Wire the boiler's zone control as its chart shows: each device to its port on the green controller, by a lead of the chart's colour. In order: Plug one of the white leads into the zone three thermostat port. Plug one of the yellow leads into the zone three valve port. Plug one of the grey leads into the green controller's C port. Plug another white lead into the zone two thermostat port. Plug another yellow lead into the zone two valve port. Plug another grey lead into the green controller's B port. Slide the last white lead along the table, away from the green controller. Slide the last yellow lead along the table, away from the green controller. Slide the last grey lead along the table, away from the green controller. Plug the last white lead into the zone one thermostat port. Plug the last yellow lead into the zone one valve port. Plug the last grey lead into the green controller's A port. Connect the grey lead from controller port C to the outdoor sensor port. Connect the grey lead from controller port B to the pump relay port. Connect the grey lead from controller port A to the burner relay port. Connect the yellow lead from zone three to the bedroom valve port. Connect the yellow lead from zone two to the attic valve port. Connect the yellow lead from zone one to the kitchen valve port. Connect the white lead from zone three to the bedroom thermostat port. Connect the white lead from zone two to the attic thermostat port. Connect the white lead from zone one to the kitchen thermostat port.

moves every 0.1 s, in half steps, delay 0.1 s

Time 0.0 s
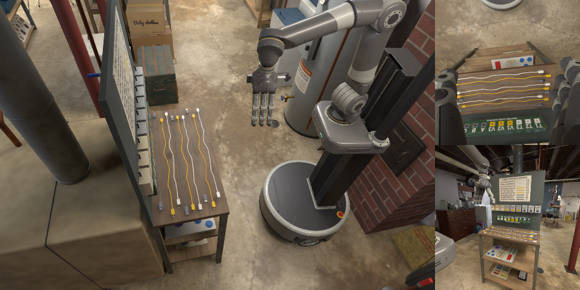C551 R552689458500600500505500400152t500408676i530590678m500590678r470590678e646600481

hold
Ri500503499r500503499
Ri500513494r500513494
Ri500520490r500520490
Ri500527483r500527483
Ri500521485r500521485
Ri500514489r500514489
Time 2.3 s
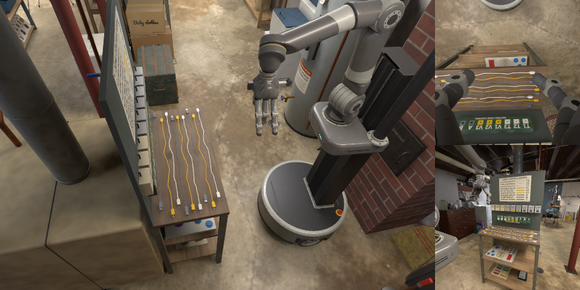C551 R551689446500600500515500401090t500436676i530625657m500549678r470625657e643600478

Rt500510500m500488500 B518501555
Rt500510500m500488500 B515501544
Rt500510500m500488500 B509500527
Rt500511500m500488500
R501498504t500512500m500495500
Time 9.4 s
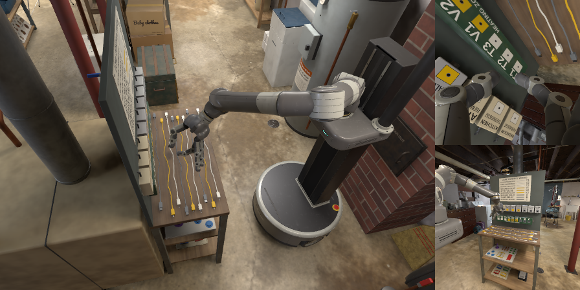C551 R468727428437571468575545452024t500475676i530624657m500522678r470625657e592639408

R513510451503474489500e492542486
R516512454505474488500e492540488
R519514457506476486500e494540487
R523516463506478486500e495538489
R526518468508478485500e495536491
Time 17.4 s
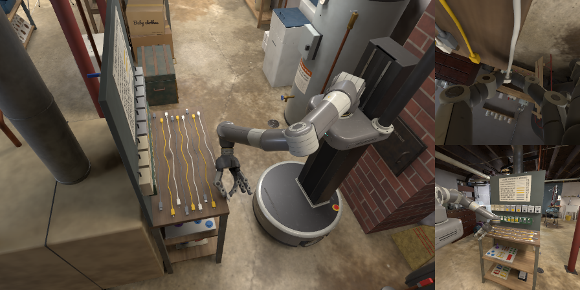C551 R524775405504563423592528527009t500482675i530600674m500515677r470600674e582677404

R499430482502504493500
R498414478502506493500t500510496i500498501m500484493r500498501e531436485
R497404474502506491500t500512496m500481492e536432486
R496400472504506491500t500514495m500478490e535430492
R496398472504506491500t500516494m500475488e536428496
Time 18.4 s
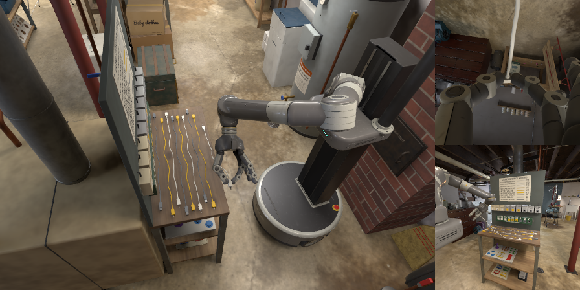C551 R523724392504567426598512517008t500483675i530595677m500515677r470595677e600642400

R497400474503506489500e533444514
R496400472502506491500e532446518
R497400474502506491500e531448521
R499400473502506491500e527452522
R497400474502506491500e523454525
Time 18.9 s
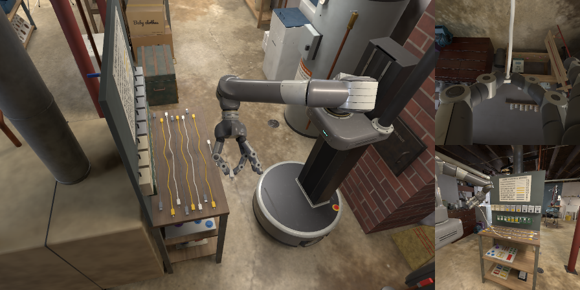C551 R522696384505569428599503510008t500483675i530595677m500515677r470595677e609627405

R497400474504508491500e520456528
R497404480502508491500e516460529
R495410489502510491500e512464528
R487422512500514494500e507468527
R482436538499516496500
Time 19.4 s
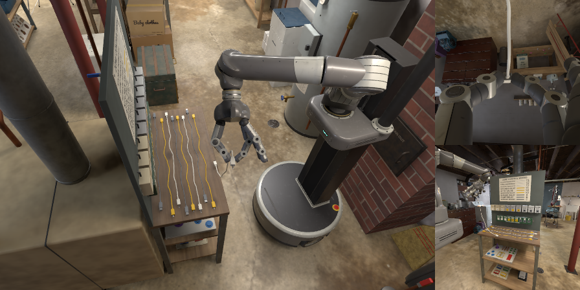C551 R520669380505571429600494501008t500483675i530595677m500515677r470595677e614615412

R478452564499522498500t500518492i500499500m500472486r500499500
R473462584500526500500t500516494m500475488
R473468590500526500500t500510496i500498501m500483493r500498501e500486516
R472470593500528500500t500508497i500499500m500486494r500499500
R472472593500528500500
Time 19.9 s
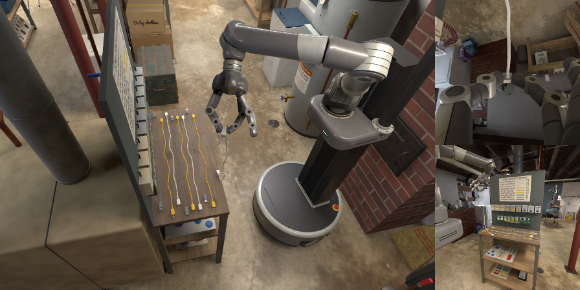C551 R513657400489570430597493478009t500482675i530593677m500515677r470593677e615609419

R472470593500526500500t500511496i500501499m500482492r500501499
R472468593500526500500t500509497m500485494e488492516
R471470591502528499500
R474474580502524499500t500510496i500501500m500484493r500501500
R479478566500520500500t500512495m500481491
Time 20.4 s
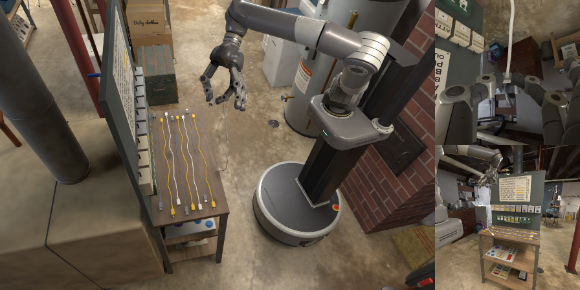C551 R505649426471570435588493453010t500482676i530594676m500515677r470594676e612605424

R484484548501516502500t500511496m500482493
R491490527501510502500t500509497m500486494
R497496511
hold
hold
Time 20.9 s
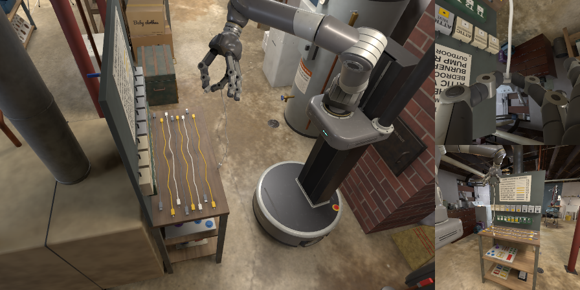C551 R502646435465570438583493445010t500482676i530594676m500515677r470594676e611604427

hold
R500486500
R500472500
R502450501e506490515
R504430501e508484523
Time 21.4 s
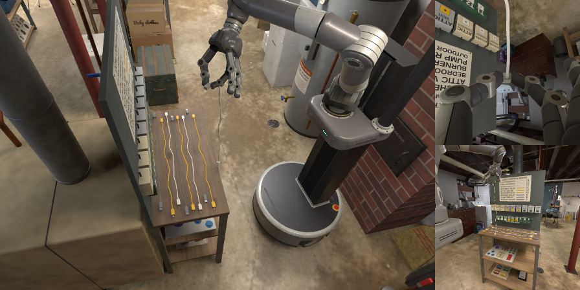C551 R502641435465570438583493445010t500482676i530594676m500515677r470594676e611603428

R507420502e512476530
R514420505e515474533
R518434505500500500500
R522454506t500510496m500484493
R527476507t500509497m500486494
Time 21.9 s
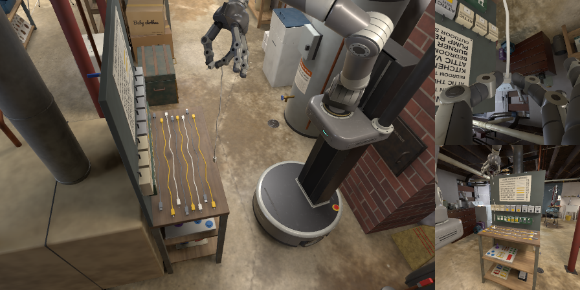C551 R506622437464571439583494445010t500482676i530594676m500515677r470594676e615598435

R529494509
R529502509
R527504509
R528504511
R530504510
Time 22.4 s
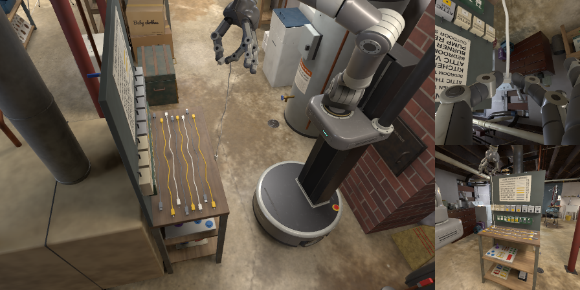C551 R514620439464570439583494445010t500482676i530594676m500515677r470594676e622595436

R529504509
R527506509
R525516510499502498500
R524528510499504498500e511512474
R517548508502508499500
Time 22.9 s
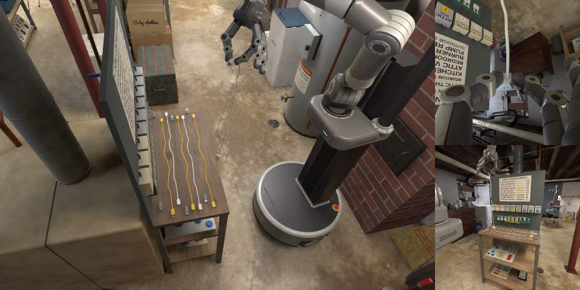C551 R521623442464570439582493444010t500482676i530594676m500515677r470594676e628595433

R507568504502512499500
R499586504500516500500
R491598505500520500500t500510496m500484493
R482602501502520499500
R477602498502520499500t500513495m500481492e476556442
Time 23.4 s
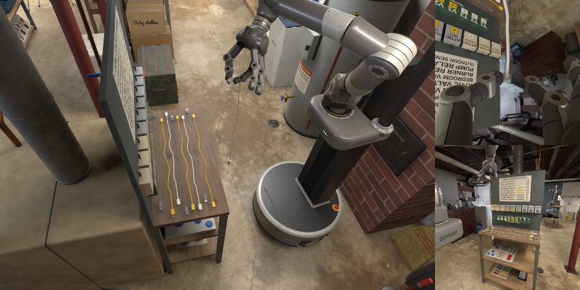C551 R521645443455570445573494432010t500482676i530594676m500515677r470594676e628604419

R473600499502520499500t500515494m500478490e472558445
R470598498502518499500t500517493m500475488e471556454
R468596496500516500500t500518492m500472486e471554462
R464596497500514500500t500520491m500469484e470554467
R464596496502514499500e469554469
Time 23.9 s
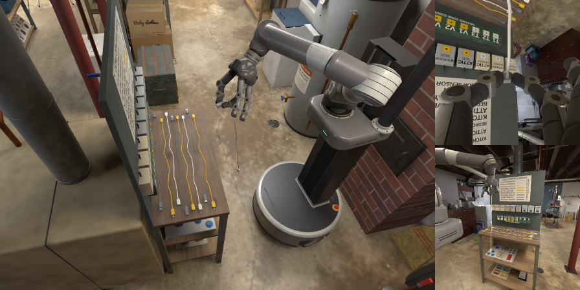C551 R513673443447570453561493421009t500483676i530594676m500515677r470594676e620619406

R464596496500514500500e471556469
R463594494501514502500
R463596494501514502500
R465596493500514500500e473560478
R464594496500514500500e473564478
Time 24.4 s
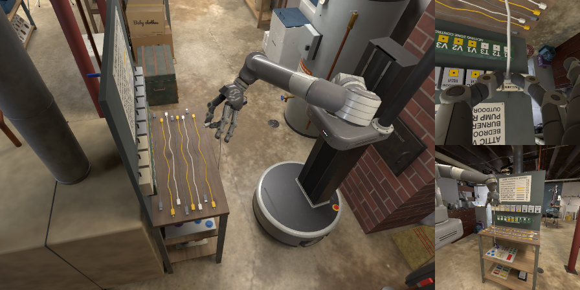C551 R502701442441570460550494414008t500483676i530594676m500515677r470594676e611634399

R459590493502512501500e472564483
R456582489501512502500e473562487
R449570487500512500500e475558490
R438556486500512500500e472556495
R429544482500510500500
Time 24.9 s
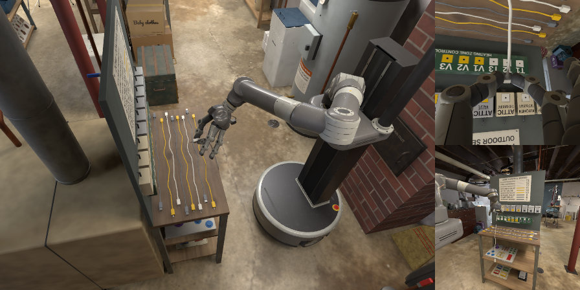C551 R490724440437571468540494408008t500483676i530594676m500515677r470594676e603651395

R424536480501510502500
R421532478501510502500e471544506
R423528478500508500500e466542512
R430526480498508501500e468536513
R441522483499506502500e474532511
